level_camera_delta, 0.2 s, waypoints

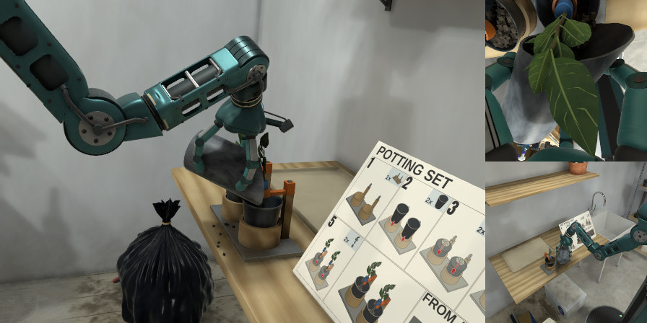R -10 315 866, -21 98 7, -39 -2 -92, 102, tips 0 -74 150, 47 27 153, -44 25 153. Base. Camera 1367, 2 32 95, 100 -7 0

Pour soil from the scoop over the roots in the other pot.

R500499500501501500484t500527502i487492498m511493498 B500500500
